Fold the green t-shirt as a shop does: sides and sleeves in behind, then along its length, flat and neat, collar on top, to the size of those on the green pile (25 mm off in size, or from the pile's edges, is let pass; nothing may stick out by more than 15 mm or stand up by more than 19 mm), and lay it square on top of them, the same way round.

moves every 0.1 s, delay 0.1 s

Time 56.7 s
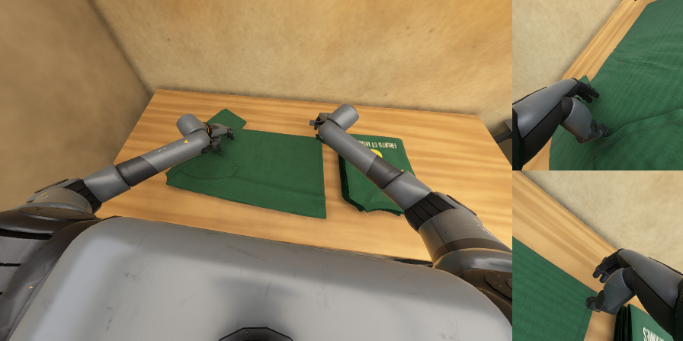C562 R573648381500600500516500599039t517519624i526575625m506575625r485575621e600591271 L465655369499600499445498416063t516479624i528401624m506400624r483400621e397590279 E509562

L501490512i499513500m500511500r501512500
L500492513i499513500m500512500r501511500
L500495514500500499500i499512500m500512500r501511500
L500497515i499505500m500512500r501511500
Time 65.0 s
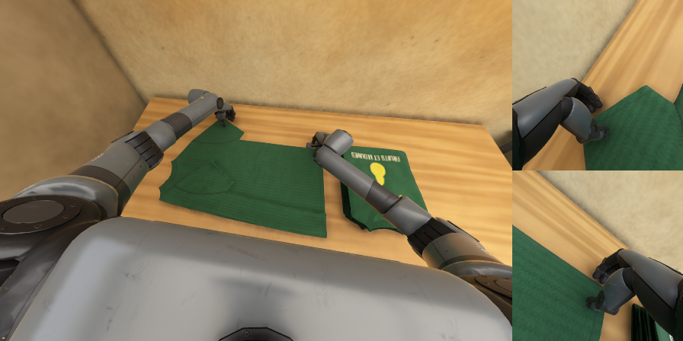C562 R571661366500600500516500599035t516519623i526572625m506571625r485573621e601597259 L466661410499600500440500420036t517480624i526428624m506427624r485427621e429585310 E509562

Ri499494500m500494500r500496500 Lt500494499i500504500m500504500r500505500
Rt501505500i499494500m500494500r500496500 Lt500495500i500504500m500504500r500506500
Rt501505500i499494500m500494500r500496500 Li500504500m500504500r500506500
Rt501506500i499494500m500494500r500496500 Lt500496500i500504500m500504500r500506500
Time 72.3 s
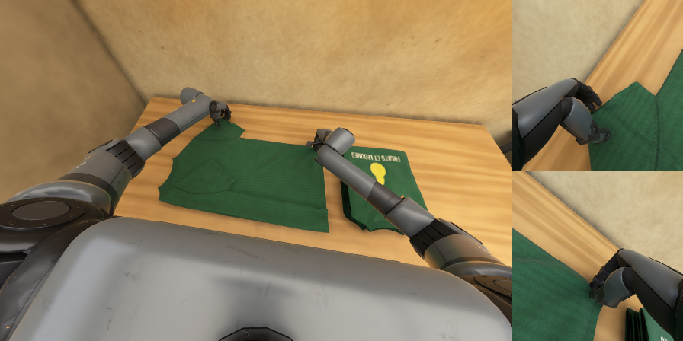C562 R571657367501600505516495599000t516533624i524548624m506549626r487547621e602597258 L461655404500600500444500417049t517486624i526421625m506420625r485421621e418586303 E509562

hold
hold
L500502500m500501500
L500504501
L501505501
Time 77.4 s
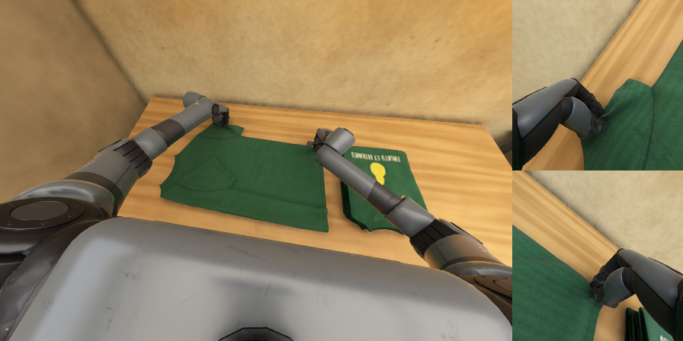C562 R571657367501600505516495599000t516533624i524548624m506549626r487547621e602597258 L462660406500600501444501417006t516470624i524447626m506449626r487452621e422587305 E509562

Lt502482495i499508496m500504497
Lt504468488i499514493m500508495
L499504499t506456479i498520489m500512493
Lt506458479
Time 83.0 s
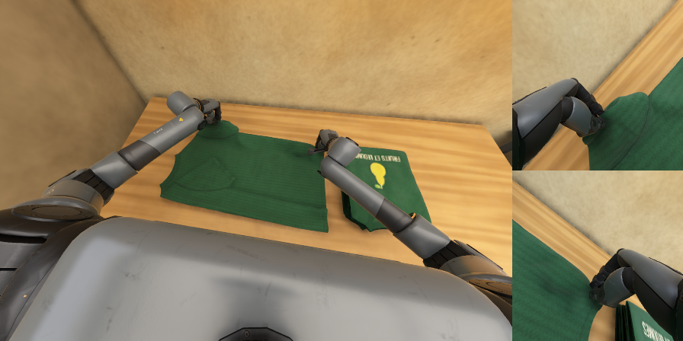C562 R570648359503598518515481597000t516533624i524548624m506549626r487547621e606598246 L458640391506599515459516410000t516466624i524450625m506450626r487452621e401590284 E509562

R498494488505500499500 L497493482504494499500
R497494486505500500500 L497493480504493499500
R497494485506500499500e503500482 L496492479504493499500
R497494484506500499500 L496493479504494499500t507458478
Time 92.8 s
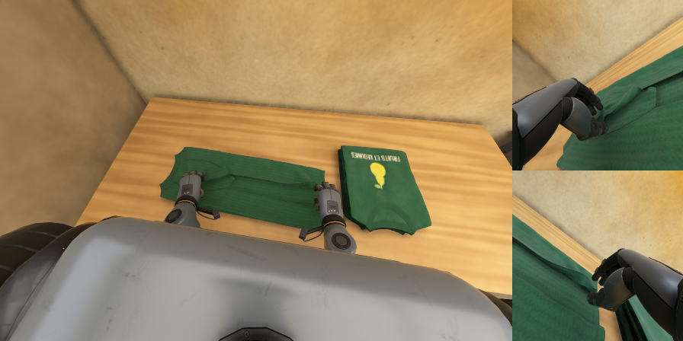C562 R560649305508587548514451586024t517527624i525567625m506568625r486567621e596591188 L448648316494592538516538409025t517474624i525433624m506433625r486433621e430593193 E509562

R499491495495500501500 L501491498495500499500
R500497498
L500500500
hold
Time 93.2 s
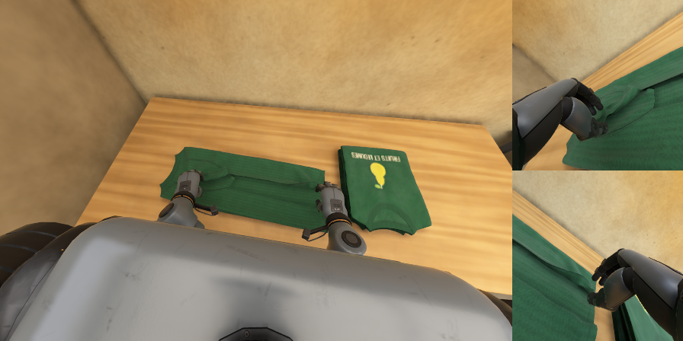C562 R559645303507591542514458589024t517527624i525567625m506568625r486567621e598589187 L449645315495595530516531406025t517474624i525433624m506433625r486433621e425592194 E509562

R500500501t500497500i500503500m500502500r500503500 L500500501499500500500t500503500i500497501m500497500r500497500
R500501506496500500500t500491500i501508500m500508500r499509500 L500501507497499499500t500508500i501492501m500491500r499491500
R499502512491500501500t500487500i501512500m500512500r499512500 L499502513494498499500t500512500i501488500m500488500r499488500
R498503514489500502500t500490500r499510500 L499502516492497498500
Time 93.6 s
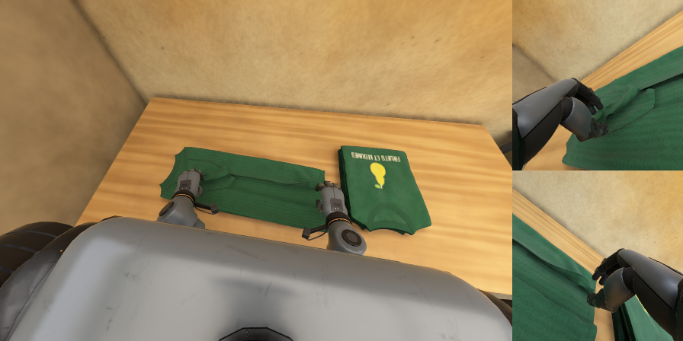C562 R560645304507591540514460590030t517523624i526570625m506570625r485571621e598590189 L449645316495596528517529406031t517477624i526430625m506429625r485429621e424594197 E509562

R499503514489500502500 L500502517491497498500m500495500
R499502514489500502500i500502500 L500502516491497498500
R499502513490500501500 L500502515492497498500
R499502513490500501500 L500502515492498498500
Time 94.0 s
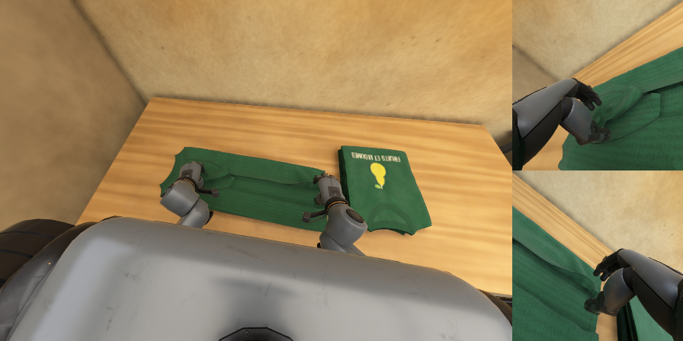C562 R559646309504597524516476596049t517514624i527579625m506580625r484580621e602594199 L449646322497599516521516404049t517486624i527420625m506420625r484420621e422602207 E509562

R498502514489500502500 L500501515492498498500
R498502514489500502500 L500502516492497499500
R499503514489500501500 L500502516492497499500
R500503514490500501500 L500502516492497498500
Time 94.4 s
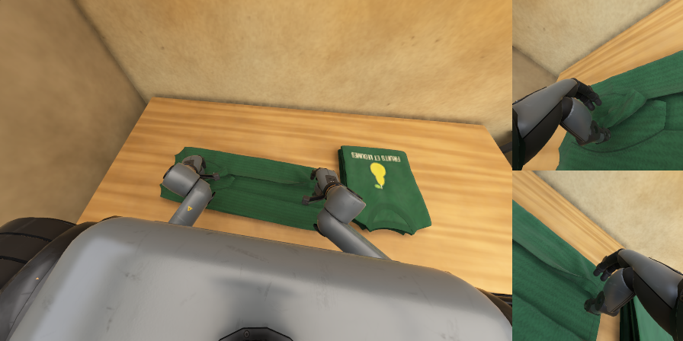C562 R558648315501600508516492598050t517513624i527580625m506580625r484580621e604598211 L449647328500600503525503403050t517486624i527420625m506420625r484420621e423609219 E509562

R499502514490500502500 L499502515492498498500
R499502514489500502500 L499502515492498498500
R499502513490500501500e501503528 L500502514492497498500
R499501508494500501500 L501501509
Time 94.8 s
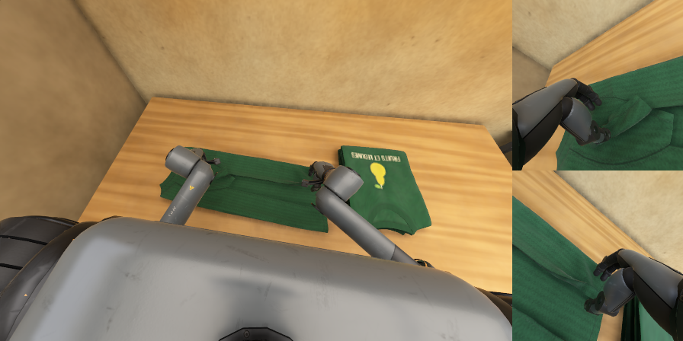C562 R558649320499600492516508598050t517513624i527580625m506580625r484580621e604601224 L449648335503600491529490405050t517486624i527420625m506420625r484420621e425613232 E509562

hold
L500499499
hold
hold
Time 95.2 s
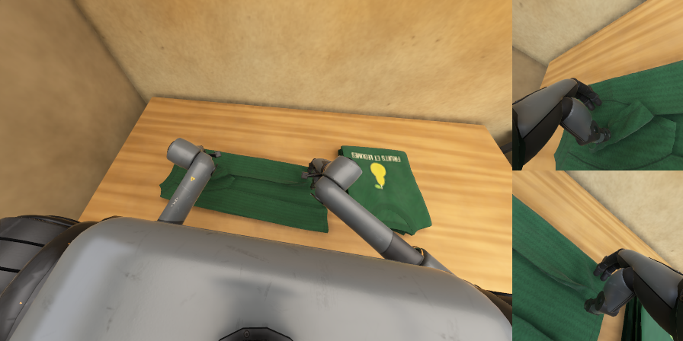C562 R557649322498599486516514598050t517513624i527580625m506580625r484580621e604601228 L449649337504599487530486406050t517486624i527420625m506420625r484420621e426615236 E509562

hold
R500501501 L499501501
hold
hold
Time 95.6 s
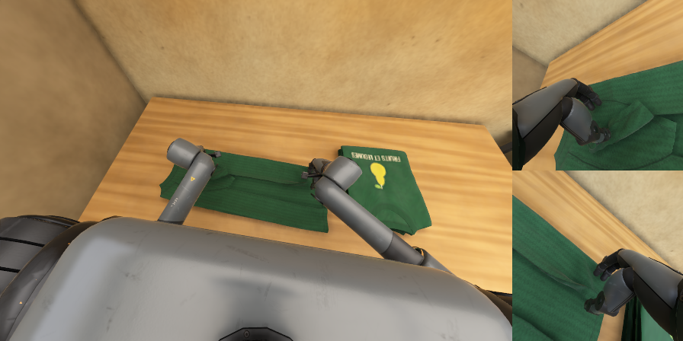C562 R557649322498599486516514598050t517513624i527580625m506580625r484580621e604601228 L449649337504599487530486406050t517486624i527420625m506420625r484420621e426615236 E509562

L500500500
hold
hold
R500500501 L500500501
R500500503 L501500503 B498500500
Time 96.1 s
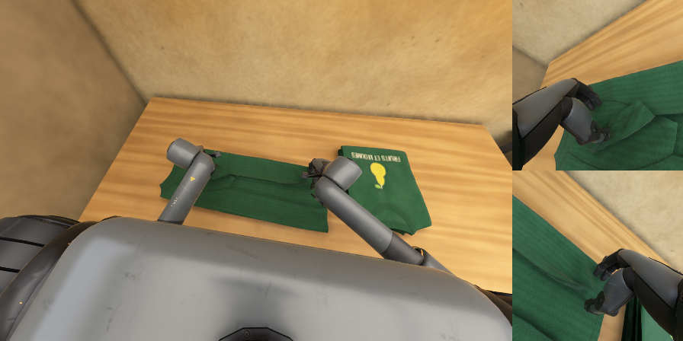C562 R557649322498599486516514598050t517513624i527580625m506580625r484580621e604601228 L449649337504599487530486406050t517486624i527420625m506420625r484420621e426615236 E509562

R501500505 L501500505e497500507 B495500500
R502500507 L501499506 B492500500
R501499508 L501499508 B491500500
R501499510 L502500510 B489500500
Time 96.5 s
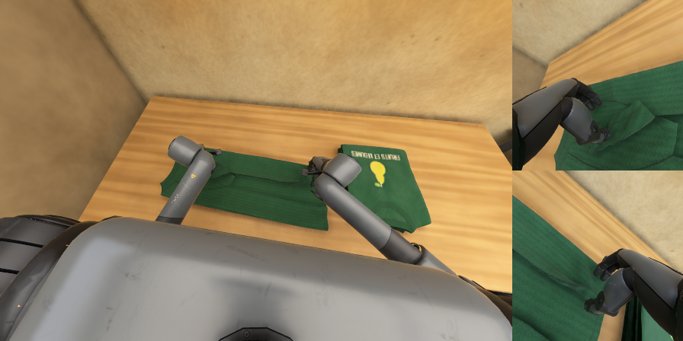C562 R558649325498599486516514598050t517513624i527580625m506580625r484580621e604602230 L449649340504599487530486406050t517486624i527420625m506420625r484420621e425615239 E509562

R502500513 L502500513 B487500500
R503501514 L502500514 B486500500
R502499514 L502500514 B485500500
R502500514 L502499514500500500500 B485500500
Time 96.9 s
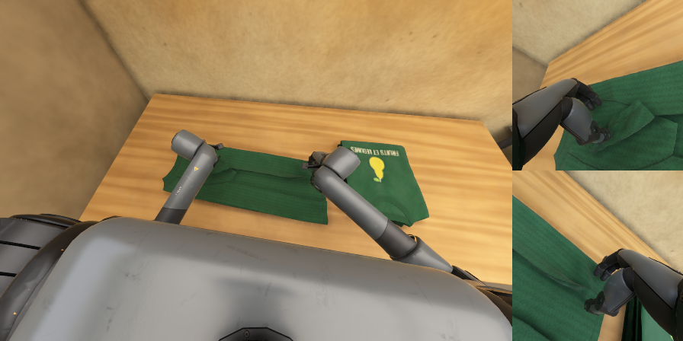C562 R559649330498599486516514598050t517513624i527580625m506580625r484580621e603602235 L450649345504599487530486406050t517486624i527420625m506420625r484420621e426616245 E509562

R502499515 L502499514 B485500500
R503500514 L502500515 B486500500
R503500514 L502500514 B486500500
R502500512 L502500512 B487500500
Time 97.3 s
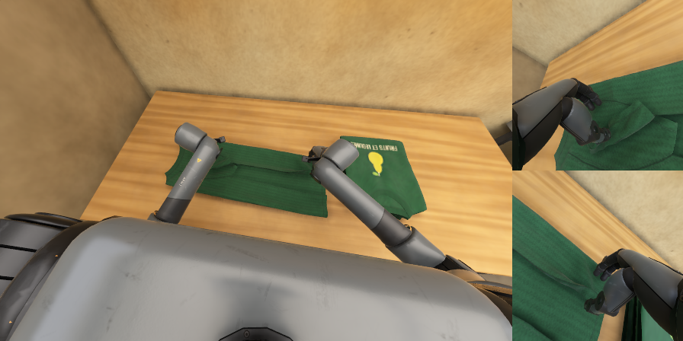C562 R560649337498599486516514598050t517513624i527580625m506580625r484580621e602603241 L451649352504599487530486406050t517486624i527420625m506420625r484420621e428616251 E509562

R501499510 L502500510 B489500500
R501500508 L501500508 B491500500
R501500507 L501500507 B494500500
R500500505 L501500505 B496500500
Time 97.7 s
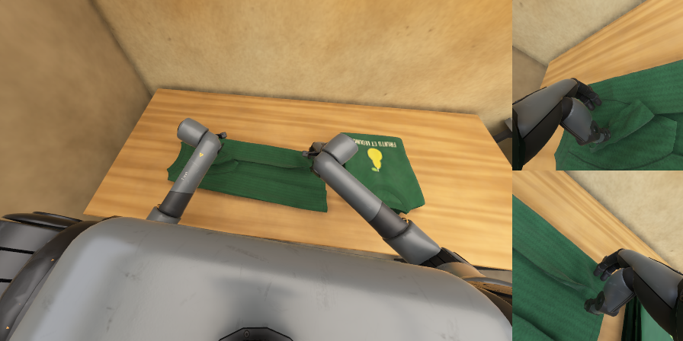C562 R561649341498599486516514598050t517513624i527580625m506580625r484580621e601603244 L452649356504599487530486406050t517486624i527420625m506420625r484420621e429616256 E509562

hold
hold
L500500500
hold
hold
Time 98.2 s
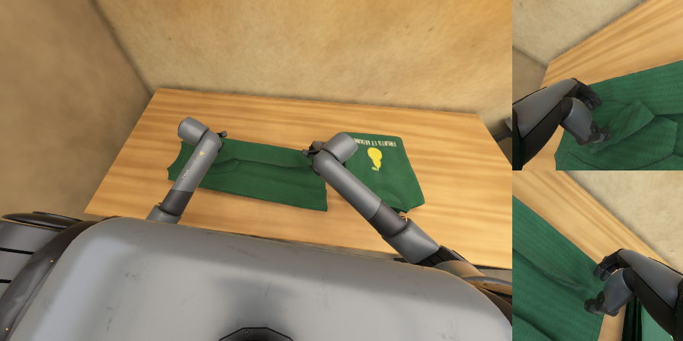C562 R560649342498599486516514598050t517513624i527580625m506580625r484580621e601603244 L452649357504599487530486406050t517486624i527420625m506420625r484420621e429616256 E509562

R500503500 L503503500
R500507500 L506506500
R500508499 L507507500
R501507499 L506506500
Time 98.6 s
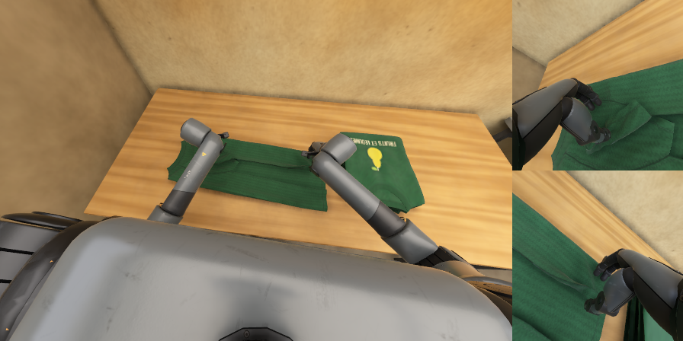C562 R560651342498599486516514598050t517513624i527580625m506580625r484580621e601603244 L454651357504599487530486406050t517486624i527420625m506420625r484420621e430616256 E509562

R501507499 L506506500
R500507499 L506506499
R500506499 L506505499
R500504498 L505504499
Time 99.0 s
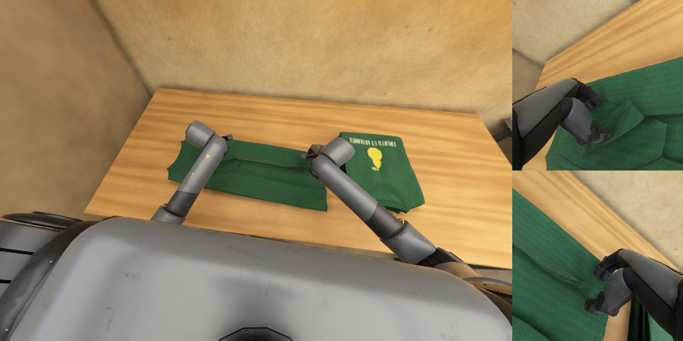C562 R561654342498599486516514598050t517513624i527580625m506580625r484580621e600604244 L456653357504599487530486406050t517486624i527420625m506420625r484420621e431616256 E509562

R500503498 L505502499
L505501499
R500501498 L505501499
R499500497 L505500498
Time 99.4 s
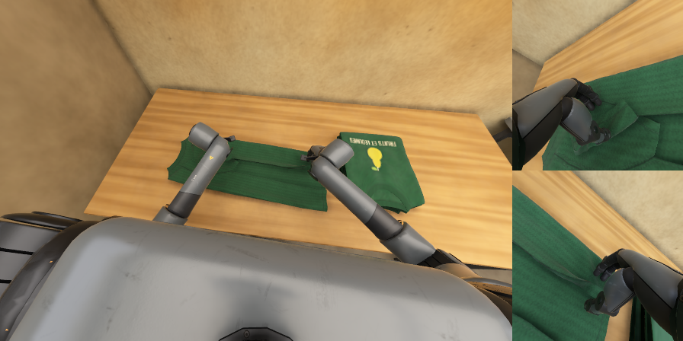C562 R561655341498599486516514598050t517513624i527580625m506580625r484580621e600604243 L459654356504599487530486406050t517486624i527420625m506420625r484420621e432617256 E509562

R499500497 L504500496
R500500496 L504500495
R500500495 L504500494
R499500494 L503499493
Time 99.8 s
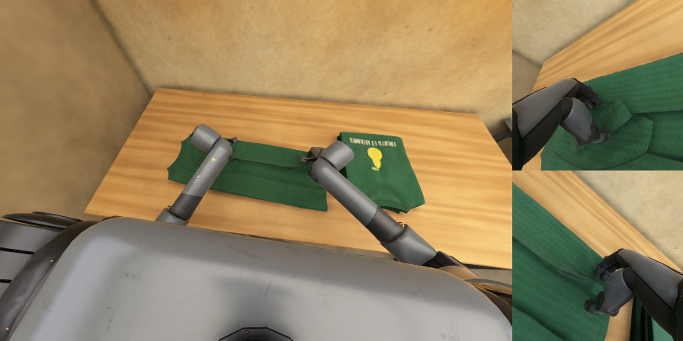C562 R560655339498599486516514598050t517513624i527580625m506580625r484580621e600604242 L460654355504599487530486406050t517486624i527420625m506420625r484420621e433617255 E509562

R499500493 L503500492
R499499493 L503500491
R499499493 L502500490
R498500492 L502500490
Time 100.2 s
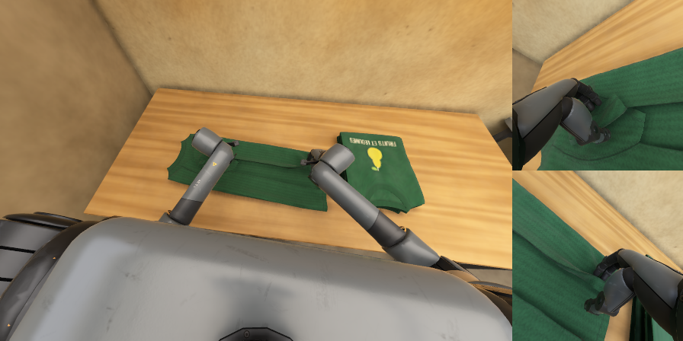C562 R560655336498599487516514598050t517513624i527580625m506580625r484580621e601604239 L462654351504599487530486406050t517486624i527420625m506420625r484420621e433617252 E509562

R498500491 L502500489
R498500491 L502500488
R499500490 L501500487
R499500490 L501500488
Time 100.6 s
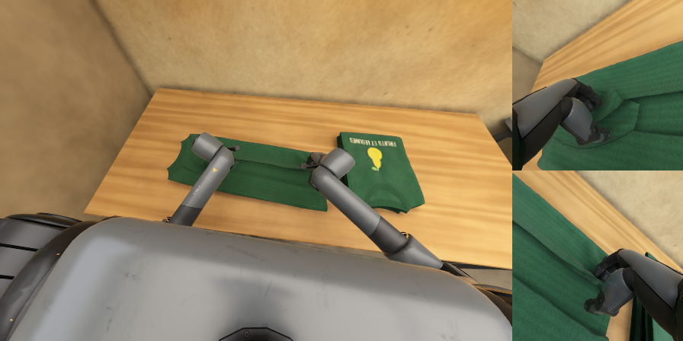C562 R559655333498599487516514598050t517513624i527580625m506580625r484580621e601604236 L463654346504599487530486406050t517486624i527420625m506420625r484420621e433617248 E509562

L501500493
hold
hold
hold
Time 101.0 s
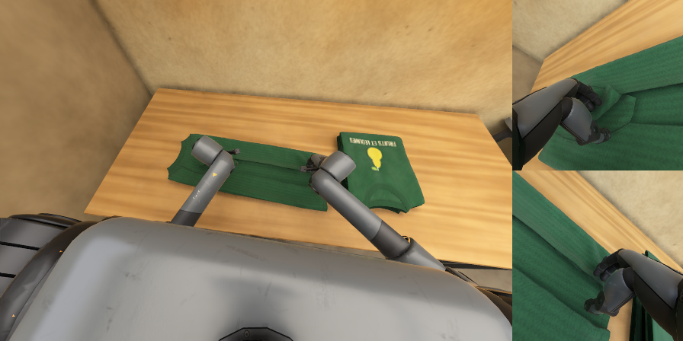C562 R559655331498599487516514598050t517513624i527580625m506580625r484580621e601604234 L463654344504599487530486406050t517486624i527420625m506420625r484420621e432617245 E509562

R499501497 L500501500
R499502495 L500503499
R499502494 L500504499
R499501494 L500503499
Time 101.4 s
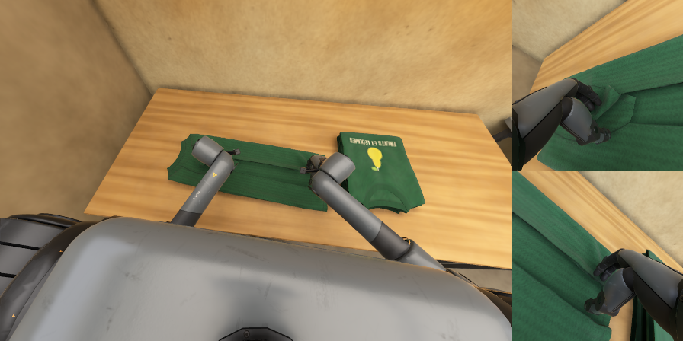C562 R559656329498599486516514598050t517513624i527580625m506580625r484580621e601604233 L463655343504599487530486406050t517486624i527420625m506420625r484420621e432617245 E509562

R500500494 L500501499
R500500494 L500500498
R499500494 L501500496
R499500493 L501500495
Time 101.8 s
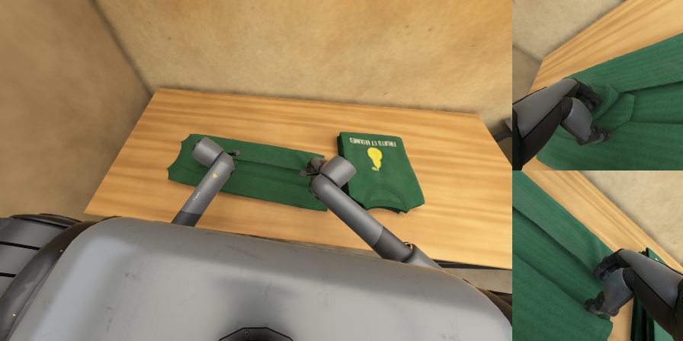C562 R559656327498599486516514598050t517513624i527580625m506580625r484580621e602604231 L463656343504599487530486406050t517486624i527420625m506420625r484420621e432617244 E509562

R499500493 L502500494
R499500493 L503500492
R499500492 L503500491
R499500492 L503500490
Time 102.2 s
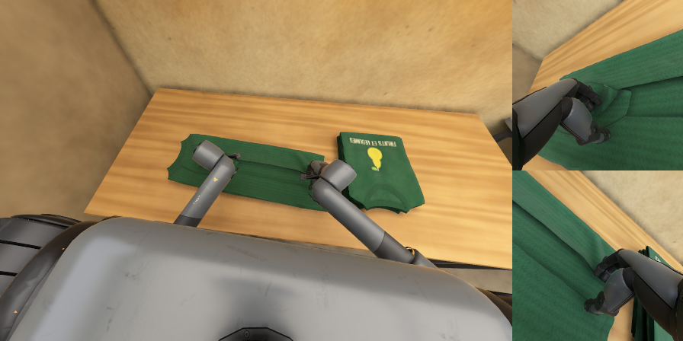C562 R558656323498599487516514598050t517513624i527580625m506580625r484580621e602603228 L464656340504599487530486406050t517486624i527420625m506420625r484420621e432617241 E509562

R499500491499500501500 L504500489
R500500492 L504500490
R500500496500500500500 L502500494
hold
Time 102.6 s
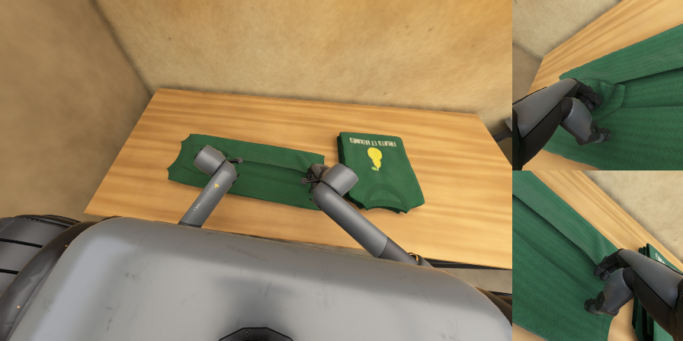C562 R558656320497599486516514598050t517513624i527580625m506580625r484580621e602603225 L465656335504599487530486406050t517486624i527420625m506420625r484420621e433617238 E509562

L500500500
R500500500
hold
hold
R500500499
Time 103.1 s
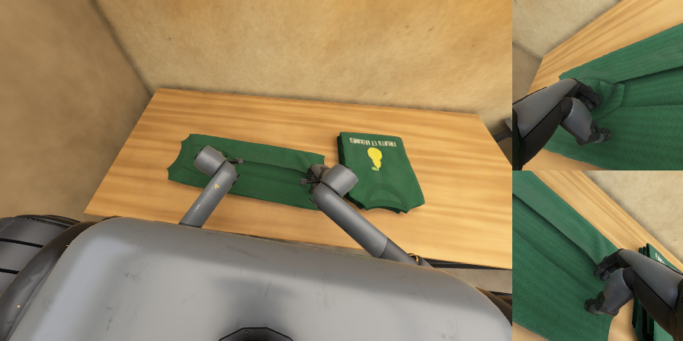C562 R558656320497599486516514598050t517513624i527580625m506580625r484580621e602603225 L465656335504599487530486406050t517486624i527420625m506420625r484420621e433616237 E509562

R500500499 L500499499
R500499499
hold
hold
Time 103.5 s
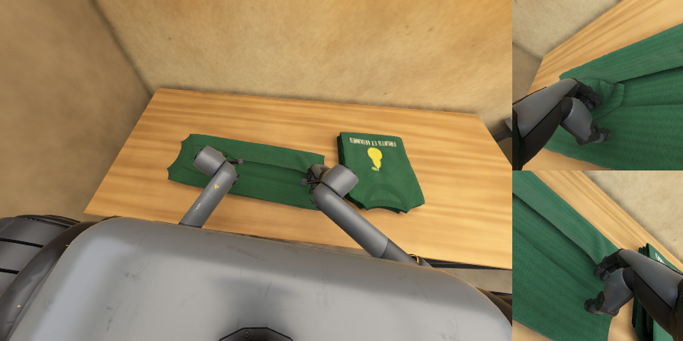C562 R558656320497599486516514598050t517513624i527580625m506580625r484580621e602603225 L465655335504599487530486406050t517486624i527420625m506420625r484420621e433616237 E509562

hold
R500495500500497500500t500501500i500499500m500499500r500499500e506495503 L501501498
R500489500500494500500 L502501496
R501488500500493500500 L502501494
R501489501501493500500 L502501494
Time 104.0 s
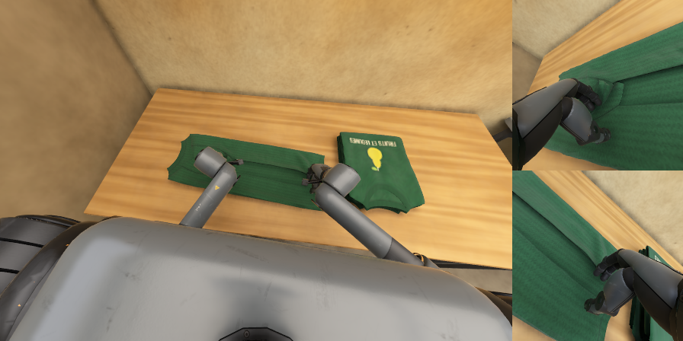C562 R558654319498599486512514598049t517514624i526579625m506579625r484580621e605601225 L466656334504599487530486406050t517486624i527420625m506420625r484420621e433616236 E509562

R501491502501490500500 L502501494
R501493504501486500500 L502501494
R503494506502485500500 L502500495
R504494507502486501500 L502500495
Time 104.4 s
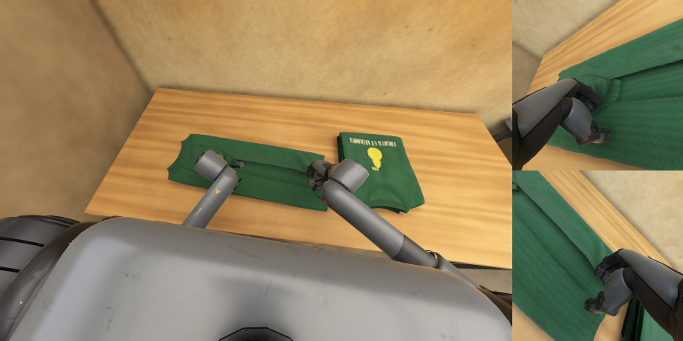C562 R559650321501599487496513599048t517514624i526579625m506579625r484580621e609597227 L467656332504599487530486406050t517486624i527420625m506420625r484420621e433616234 E509562

R504494509501485501500 L502500494e496499497
R504494511501485501500 L502500494
R505495513502485501500 L501500494
R505496514502485501500 L501500494
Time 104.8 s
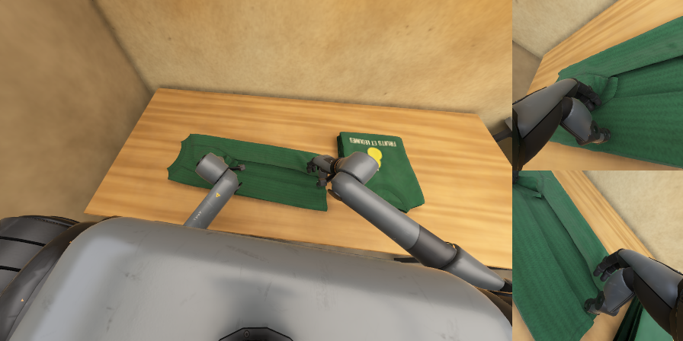C562 R560647325502599490473511596048t517514624i526579625m506579625r484580621e614591230 L467656329504599487530486406050t517486624i527420625m506420625r484420621e432615232 E509562

R505497514501486501500 L502500495
R506497514501486500500 L502500495
R506497514502485500500 L501500495
R506497514502485501500 L501500495
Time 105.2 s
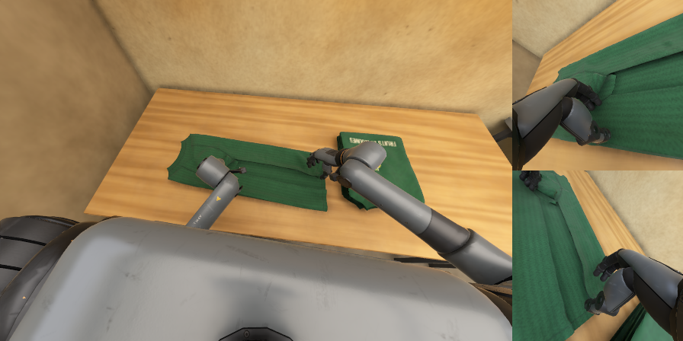C562 R563646331504600492452508587048t517514624i526579625m506579625r484580621e618585237 L468656327504599487530486406050t517486624i527420625m506420625r484420621e432615230 E509562

R505498514502485501500 L501500496
R505499513502486501500 L501500496
R505500512501485501500 L501500496
R505500511501484501500 L501500497
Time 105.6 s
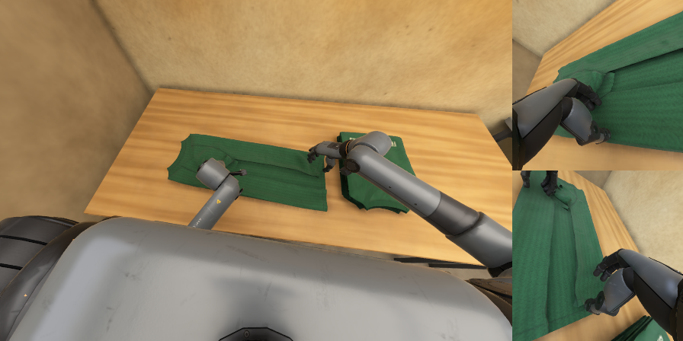C562 R565645337504600496434505575048t517514624i526579625m506579625r484580621e620581244 L469656325504599487530486406050t517486624i527420625m506420625r484420621e431614229 E509562

R505500511501484501500 L501500497
R505501511501484501500 L501500497
R505502511501484501500 L501500497
R504502512500484501500 L501500498
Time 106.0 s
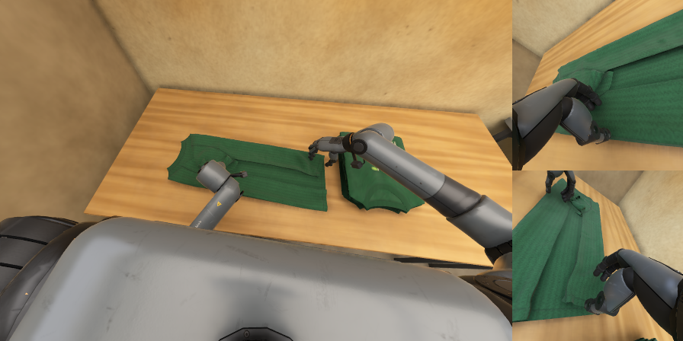C562 R567645342503600498417503556048t517514624i526579625m506579625r484580621e620578251 L469656323504599487530486406050t517486624i527420625m506420625r484420621e431614227 E509562

R504502512500484501500 L501500498
R504503512501483501500 L500500498
R505503511501483501500 L500499498
R505503510501485501500 L500499498
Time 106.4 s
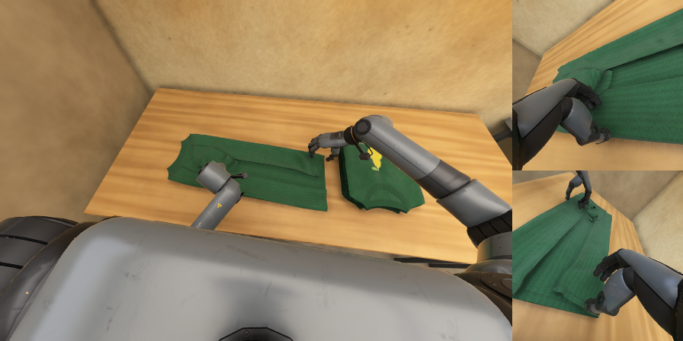C562 R569646347501600499406501533048t517514624i526579625m506579625r484580621e616579259 L469656322504599487530486406050t517486624i527420625m506420625r484420621e432614227 E509562

R502502507501491501500
hold
hold
R501500499
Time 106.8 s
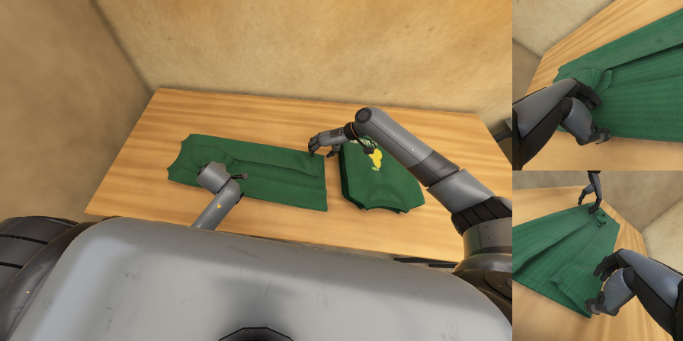C562 R570647350500600500402500519048t517514624i526579625m506579625r484580621e613580264 L469656322504599487530486406050t517486624i527420625m506420625r484420621e431614226 E509562

hold
hold
L500493501500501500500t500493500i499505500m500506500r501506500
L499486503t500487500i499511500m500511500r501511500
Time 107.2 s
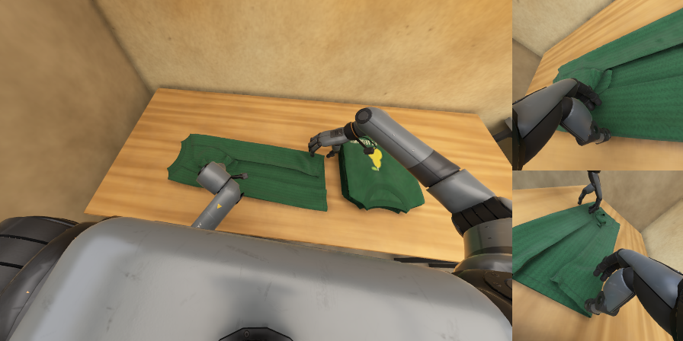C562 R570647350500600500402500520048t517514624i526579625m506579625r484580621e613580264 L469656322504599487530486406050t517486624i527420625m506420625r484420621e431614226 E509562

L498485506501501500500t500487500i499512500m500512500r501512500
L497486508t500493500r501507500
L497488510501501501500t501491498i500505499m500503499r500505500
L496490511t500500499i500502500m500502500r500502500
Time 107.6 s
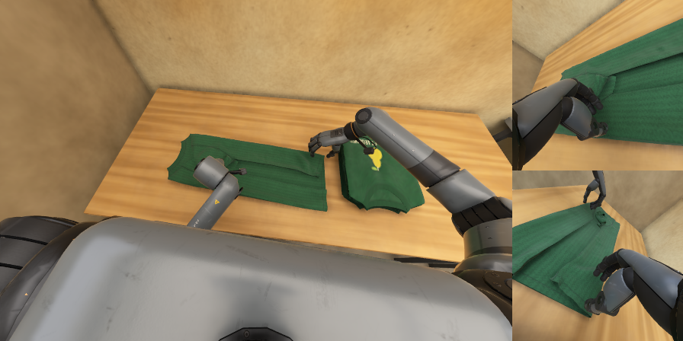C562 R570647350500600500402500520048t517514624i526579625m506579625r484580621e613580264 L469650324504599488529487405025t517473624i525432625m506432625r486432621e432614229 E509562

L495492514501501500500t500497499i500503500m500502500r500502500
L494493518501502500500t501484494i499510497m500506498
L492494522502502501500t500501501i500500501m500501500r500501500
L490494526t501491498i500506499m500504499
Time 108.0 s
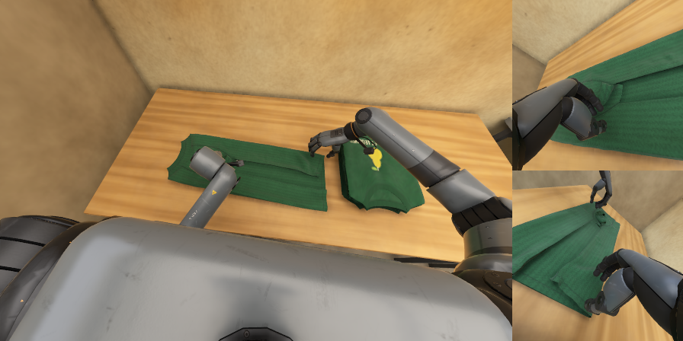C562 R570647350500600500402500520048t517514624i526579625m506579625r484580621e613580264 L467646331503599489527488404013t517466622i525438624m506436624r486435621e432616234 E509562

L489495529502502500500t499508503i500496501m500499501
L489496530502502500500t499506502
L489497528502501500500e494500523
L490498526502501501500e494499521
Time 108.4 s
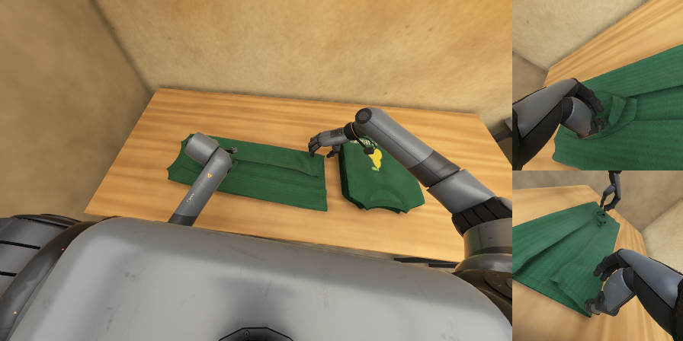C562 R570647350500600500402500520048t517514624i526579625m506579625r484580621e613580264 L462644343502600491524491403014t517467623i525437624m506437624r486435621e431617244 E509562

L491499524502502501500
L492500522503502500500
L493502521503502500500
L493503520502502501500
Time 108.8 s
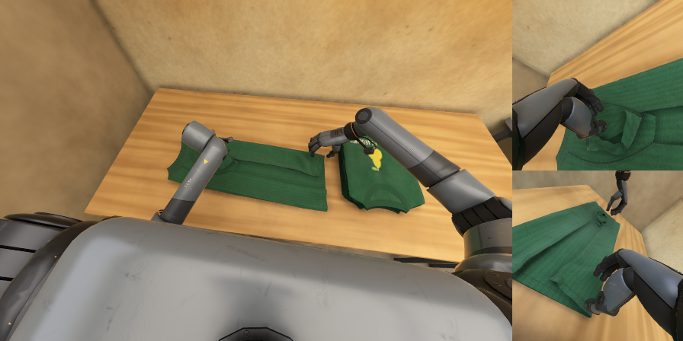C562 R570647350500600500402500520048t517514624i526579625m506579625r484580621e613580264 L458643354501600494522494403018t517470624i525436624m506436624r486435621e429616252 E509562

L493504519503501501500
L493505518503501500500
L493506517503502500500
L494506516
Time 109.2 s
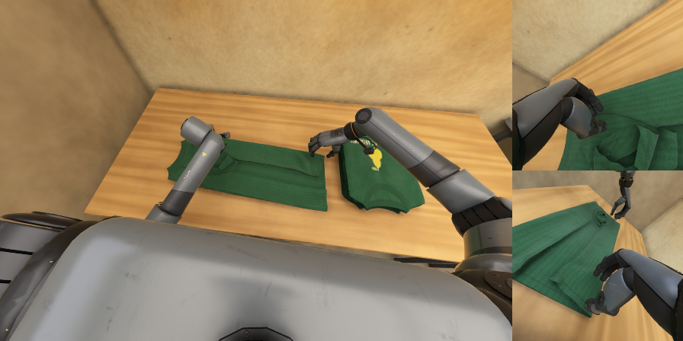C562 R570647350500600500402500520048t517514624i526579625m506579625r484580621e613580264 L455645363500600498520498402018t517470624i525436624m506436624r486435621e428616257 E509562

L497504510501501500500
hold
hold
hold
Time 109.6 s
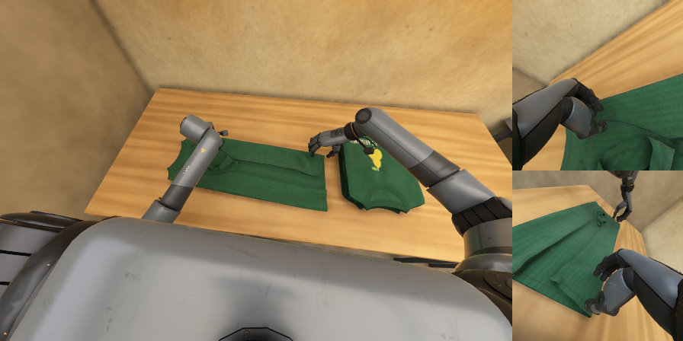C562 R570647350500600500402500520048t517514624i526579625m506579625r484580621e613580264 L454647367500600499518499402018t517470624i525436624m506436624r486435621e428615260 E509562

L500500498
L500502497
L501503495500499500500
L501503495
